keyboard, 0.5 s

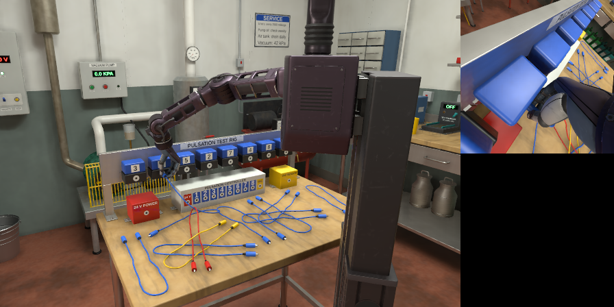R -245 431 1180, -35 92 -14, 77 37 52, 8, tips 13 28 104, 18 49 106, 4 48 105, -11 43 102, -24 44 92. Base. Camera 1414, 0 28 96, 100 0 0

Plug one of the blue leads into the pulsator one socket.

> a6 r1 w7 x8 thumb 0 1 -1 middle 0 -1 0 little 0 -1 0
